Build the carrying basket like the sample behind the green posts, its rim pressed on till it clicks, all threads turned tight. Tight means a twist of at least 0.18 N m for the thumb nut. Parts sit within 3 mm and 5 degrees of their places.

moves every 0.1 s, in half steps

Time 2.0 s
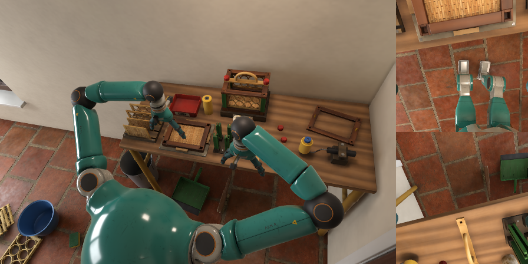C554 R509720364500600500411500546126t500425646i512574647m488574647e554675305 L437720410499600500588501453126t500575645i512426647m488426647e365675422

hold
R500492500e504508507 L500492500e504510507
R499476498502500499500e509514516 L499476498e511518516
R499460498e509508522 L499460498502500499500e515514516
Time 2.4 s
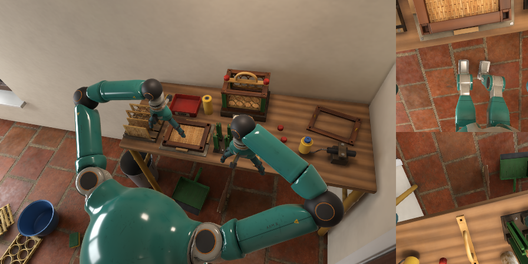C554 R509716364500600501411500546126t500425646i512574647m488574647e555676307 L437716410500600501588501453126t500575645i512426647m488426647e366677424

R500450500e504498522 L499450498e515500510
R500452500499500498500e500496523 L499452498e516496506
R500462500e500502523 L500464500e516500504
R501480502498500501500e500512521 L501482502498500501500e513510502
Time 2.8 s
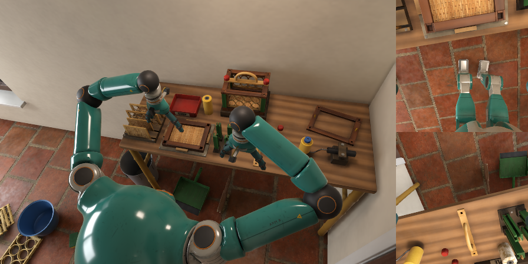C554 R509706363501600501411500546126t500425646i512574647m488574647e556676311 L437706410500600502588501453126t500575645i512426647m488426647e370676425

R501500502e501522516 L501500504e512522505
R502506501498500501500e501518510 L501506502498500501500e507518504
L500504500e507508502
R500494500 Le504496499
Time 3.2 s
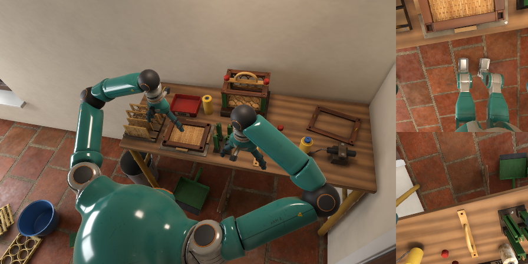C554 R509707364500600500411500546126t500425646i512574647m488574647e556679314 L437707410500600500588501453126t500575645i512426647m488426647e371679426

hold
B501499502
B507495509
B515488519
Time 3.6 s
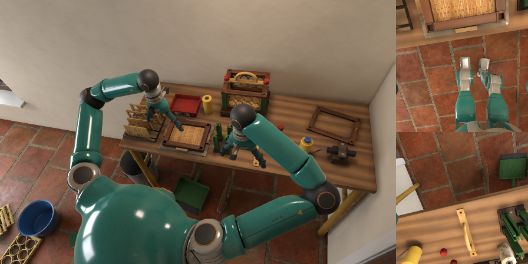C554 R509707366500600500411500545126t500425646i512574647m488574647e557679315 L436707411500600501589500454126t500575645i512426647m488426647e371680426

B524481531
B532476540
B538472548
B541469552
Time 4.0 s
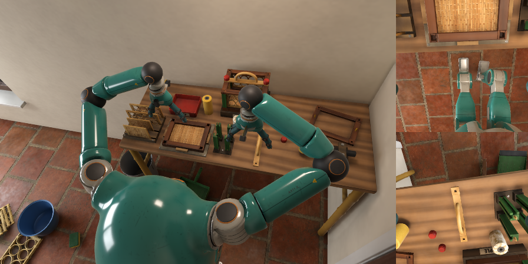C554 R517707385500600500406500533126t500425646i512574647m488574647e569679338 L439707420500600500594500466126t500575645i512426647m488426647e372680427

B542468554
R500500500 B541469553
B538472549
B533476542
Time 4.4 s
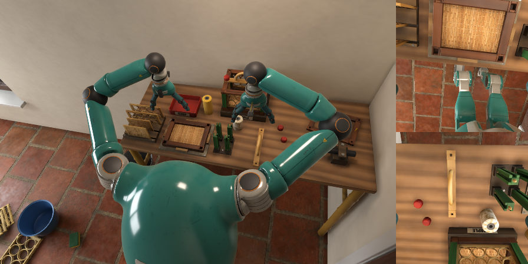C554 R523707409500600500402500518126t500425646i512574647m488574647e581679371 L440707432499600500598501480126t500575645i512426647m488426647e372680428

B526481533
B518487523
B508493511
hold
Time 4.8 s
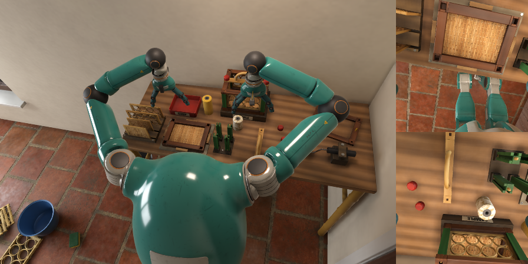C554 R524707419500600500401500513126t500425646i512574647m488574647e585679388 L440707437499600500599501486126t500575645i512426647m488426647e373680429

hold
hold
hold
hold
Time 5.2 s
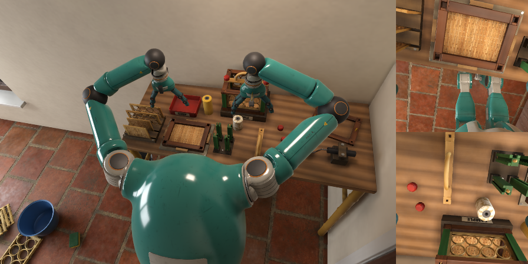C554 R523707418500600500401500513126t500425646i512574647m488574647e585679387 L440707436500600500599500486126t500575645i512426647m488426647e373680428

hold
hold
E501504
E508522
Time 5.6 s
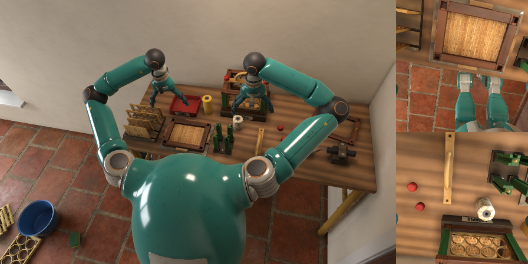C554 R523707418500600500401500513126t500425646i512574647m488574647e585679387 L440707436500600500599500486126t500575645i512426647m488426647e373680428

E516546
E522563
E521559
hold
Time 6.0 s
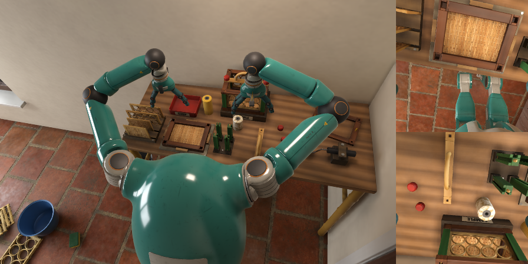C554 R523707418500600500401500513126t500425646i512574647m488574647e585679387 L440707436500600500599500486126t500575645i512426647m488426647e373680428

hold
hold
hold
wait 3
Rt500499499i500501499m500501499
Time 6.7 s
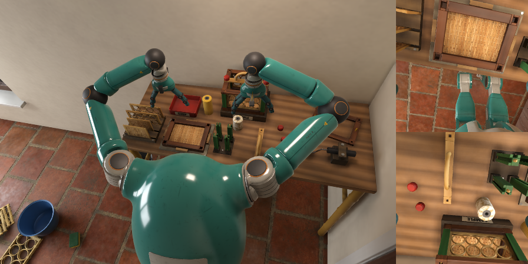C554 R523707418500600500401500513126t500425646i512574647m488574647e585679387 L440707436500600500599500486126t500575645i512426647m488426647e373680428

Rt500493496i500508496m500508496
Rt500483490i500518491m500518491
Rt500477484i500524485m500524485
Rt500480484i500521485m500521485
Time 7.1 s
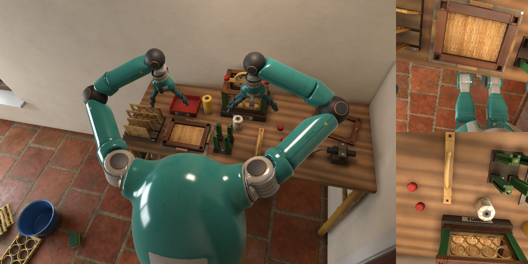C554 R523707418500600500401500513126t500406633i512593636m488593636e585679387 L440707436500600500599500486126t500575645i512426647m488426647e373680428

hold
Ri500506495m500506495
hold
hold
R522500504500512500500e514490478 L518500491500514500500t500493500i500507500m500507500e510488502
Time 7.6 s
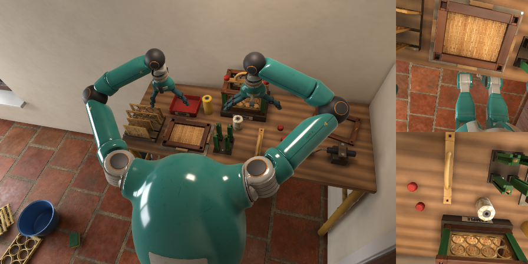C554 R523707418500600500401500513126t500398626i512602628m488602628e585679387 L440707436500600500599500486126t500575645i512426647m488426647e373680428

R549502508500528500500i500499500m500499500e526478452 L538502480500532500500t500488500i500512500m500512500e523480506
R579504511500542500500t500501500e537470427 L562504468500552500500t500489500i500511500m500511500e541468509
R599506515500554500500e538480421 L580510461500566500500t500491500i500511500m500511500e555456509
R608508518502560500500e533492426 L589514456502574498500t500493500i500511500m500511500e566452507
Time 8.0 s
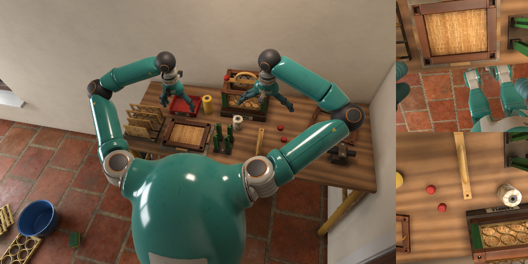C554 R539708421500600500409500541126t500399626i512599631m488599631e592674374 L452708430500600500588501452105t500562646i512440647m488440647e381672430

R608514518500560500500i500503498m500503498e527500438 L589522454500576498500t500494500i500511500m500511500e575478515
R608516518500560500500 L587528456500574498500t500494500i500511500m500511500
R608522518500560498500 L582540457498572500500t500494500i500511500m500511500
R607524518500560498500 L580548461500568500500t500493500i500511500m500511500
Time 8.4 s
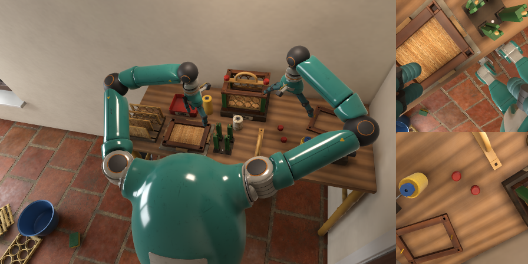C554 R562712425499600500436500577126t500399626i512602629m488602629e596675361 L470714421500600500549500413084t500554646i512454647m488454647e399672433

R605528518500560498500 L573558464500562498500t500492500i500511500m500511500
R607534518500560498500 L558572471500550498500t500491500i500512500m500512500
R602536519502556498500 L540576480500536500500t500491500i500512500m500512500
R598542519502556498500 L520566489500518500500t500491500i500511500m500511500
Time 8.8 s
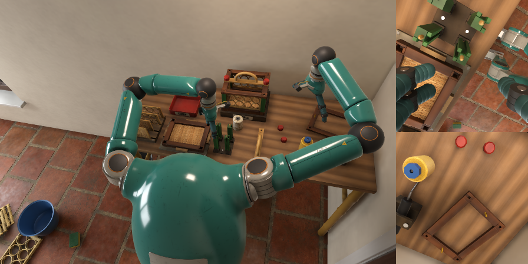C554 R585719429499600500475500597126t500399626i512602629m488602629e598676357 L483729414499600500513500401060t500544646i512467647m488467647e413681435

R599548517500556498500 L507546497500506498500t500490500i500506500m500506500
R595554516500552498500 L500524500t500489500i500504500m500504500
R591560515500550498500 Lt500488500
R587566515500548498500 Lt500491498i500509498m500509498
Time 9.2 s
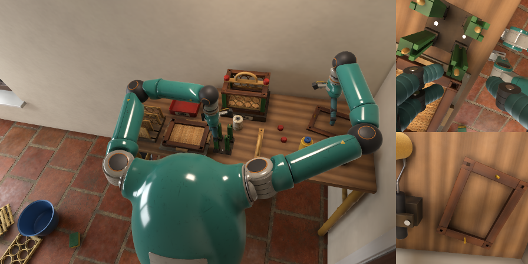C554 R606730433500600500516500599126t500399626i512602629m488602629e598680358 L484735414500600500510500401040t500531646i512474647m488474647e413685436

R581574516500546498500 Lt500496500i500501500m500501500
R571582514500540498500 Lt500498500i500499500m500499500
R559588510502534498500
R545596508502524498500
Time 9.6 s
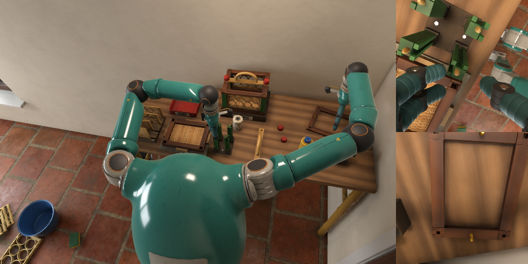C554 R621748436500600500545500589126t500399626i512602629m488602629e598687364 L484735414500600500511500401034t500526646i512476647m488476647e413685436

R532596505500516498500
R517578505500510500500e495528517
R506554501 Le500494500
R500526500
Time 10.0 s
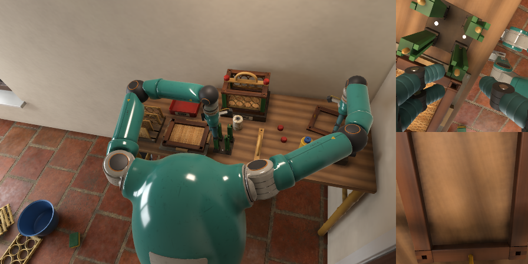C554 R626765436499600500552501585126t500399626i512602629m488602629e597694368 L484735414500600500511500401034t500526646i512475647m488475647e413685436

hold
hold
hold
L497518504t500495500i500504500m500504500
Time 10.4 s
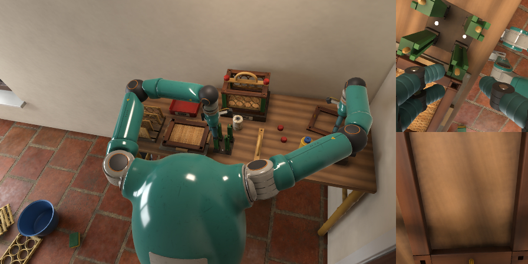C554 R626766436500600500552500585126t500399626i512602629m488602629e597694368 L484735414500600500511500401034t500526646i512475647m488475647e413684436

L495534505i500505500m500505500
L495540503t500494500i500505500m500505500
L498534502t500495500i500505500m500505500
L500522500t500495500i500505500m500505500
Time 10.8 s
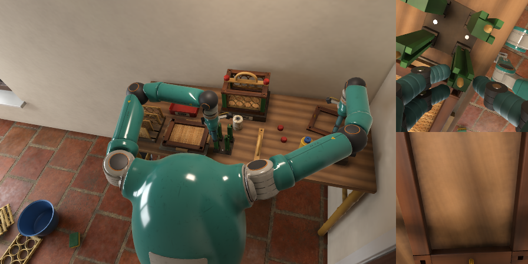C554 R626766436500600500552500585126t500399626i512602629m488602629e597694368 L483743415500600500511500401021t500519646i512481647m488481647e412689436

Lt500495500i500505500m500505500
Lt500495500i500505500m500505500
Lt500497500i500501500m500505500
Lt500500499m500505500
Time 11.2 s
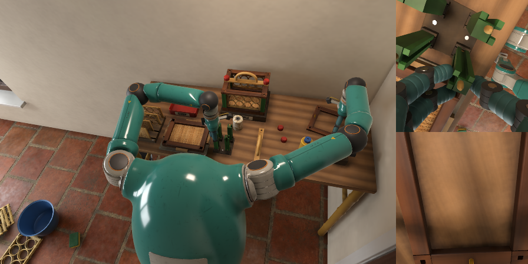C554 R626766436500600500552500585126t500399626i512602629m488602629e597694368 L483744415500600500511500401013t500515646i512483647m488487647e412690436

Lm500505500
Lm500505500
Lm500505500
Lm500503500
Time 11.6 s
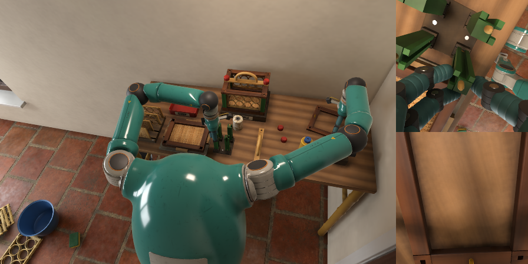C554 R626766436500600500552500585126t500399626i512602629m488602629e597694368 L483744415500600500511500401011t500516645i512483647m488493647e412690436

Lt500492497i500507497m500505497
Lt500485494i500513495m500510495
Lt500480491i500518493m500513493
Li500518493m500510495
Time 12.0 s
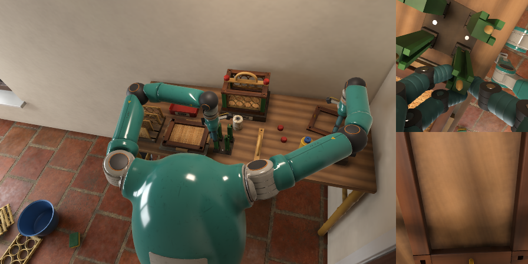C554 R626766436500600500552500585126t500399626i512602629m488602629e597694368 L483744415500600500511500401004t500512644i512484647m488499643e412690436

Li500520492
L500498500m500505498
L500490500i500521492
L500476500500500502500
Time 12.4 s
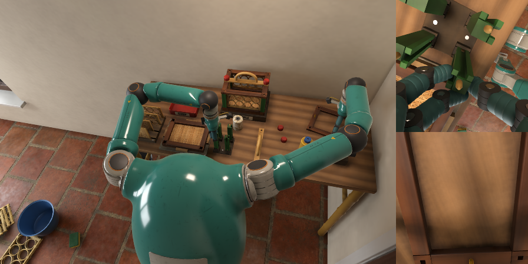C554 R626766436500600500552500585126t500399626i512602629m488602629e597694368 L483742415500600500511500401003t500512644i512484647m488500644e412689436

L496456499500490502500
L490444498500476500500t500482491i500521491
L482452499500452500500
L476466498500434500500
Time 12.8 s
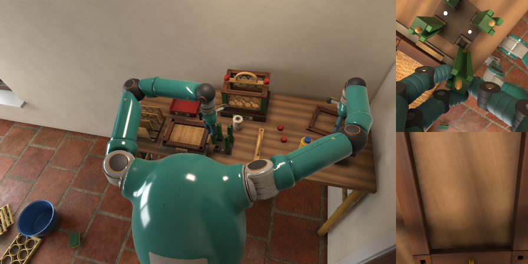C554 R626766436500600500552500585126t500399626i512602629m488602629e597694368 L481732414500600500536500407003t500512644i512484647m488500644e410683436

L472478497502426500500
L472486497502424500500
L472492497502422500500e474476496
L472496497500422502500e472476495
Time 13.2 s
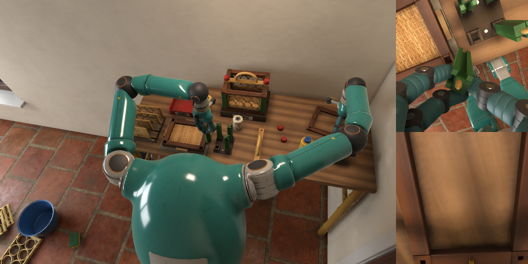C554 R626766436500600500552500585126t500399626i512602629m488602629e597694368 L474729414499600502580502440003t500512644i512484647m488500644e405678435

L472500497500424502500
L474504498502424502500i500522490m500504499
L474512498502426502500
L476516498502432502500
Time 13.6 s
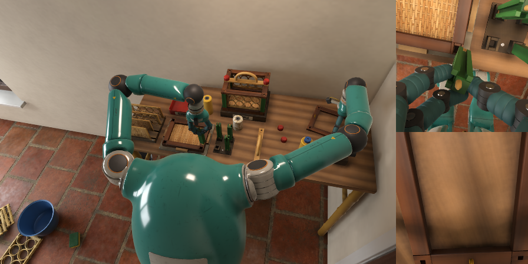C554 R626766436500600500552500585126t500399626i512602629m488602629e597694368 L469731413497600502600503492003t500512644i512484647m488500644e400675434

L482522499502452500500
L490524498500472500500
L496516499500488500500
hold
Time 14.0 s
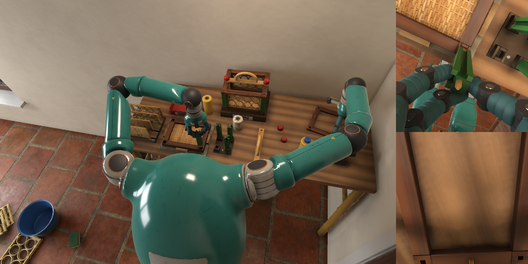C554 R626766436500600500552500585126t500399626i512602629m488602629e597694368 L467735413497600502599503510003t500512644i512484647m488500644e398676434

L500502500
L500502500500500500500
hold
L500506500498502502500i500523490m500503499
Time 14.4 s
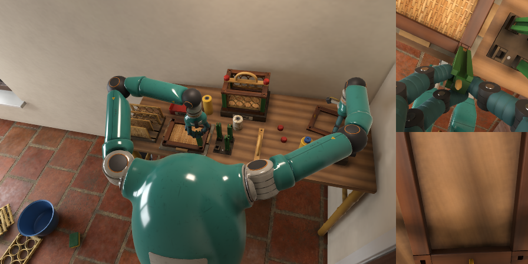C554 R626766436500600500552500585126t500399626i512602629m488602629e597694368 L467735413497600502599503510003t500512644i512484647m488500644e398676434

L500512498497502504500
L500514498
L502512500
L500514500
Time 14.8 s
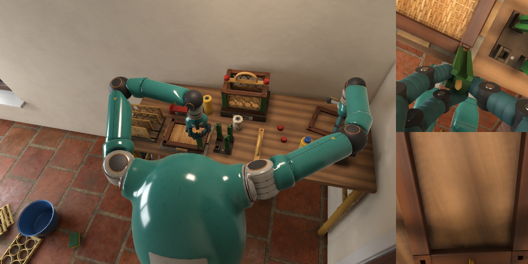C554 R626766436500600500552500585126t500399626i512602629m488602629e597694368 L467738413495600501599505510003t500512644i512484647m488500644e399678435

L500518500
L500522500
L500522500
L500514500
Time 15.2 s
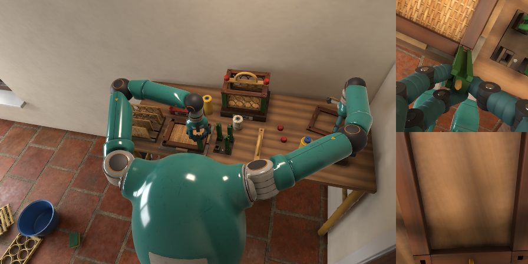C554 R626766436500600500552500585126t500399626i512602629m488602629e597694368 L467742413495600501599505510003t500512644i512484647m488500644e399681435

L500504500500502500500
Li500524489m500502499
hold
Lt500487494i500518492m500501499
Lt500495498i500506498m500501500
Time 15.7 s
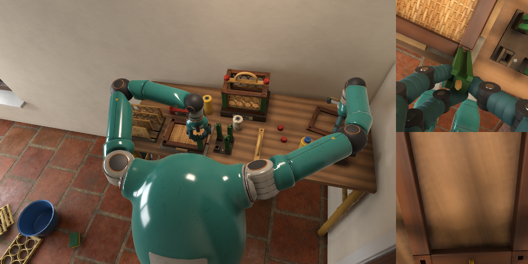C554 R626766436500600500552500585126t500399626i512602629m488602629e597694368 L467742413495600501600505509004t500512644i512484647m488499644e399681435

Lt500501500i500499500m500499500
Lt500502500i500498500m500498500
Lt500503500i500497500m500496500
L500498500t500504500i500497500m500495501
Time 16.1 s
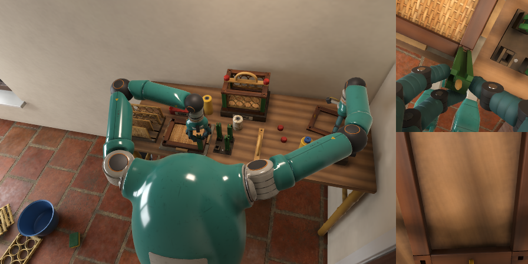C554 R626766436500600500552500585126t500399626i512602629m488602629e597694368 L467743413495600501600505509010t500515644i512480647m488497644e399681435

L500492500t500513501i500490500m500479502
L500474500t500511501i500493500m500480502
L504456499t500507500i500497499
L531442497500498498500t500502500m500493500e528458492
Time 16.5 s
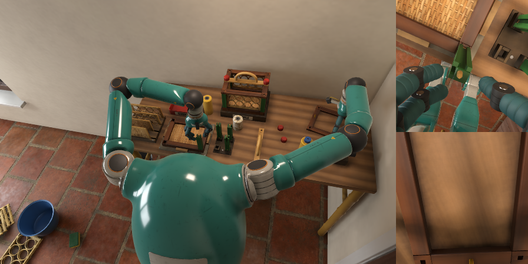C554 R626766436500600500552500585126t500399626i512602629m488602629e597694368 L468736413495600501599505509033t500526645i512474647m488477646e399678435

L562440494m500497500
L588456493498498498500
L603476493499498496500
L601502493499498494500
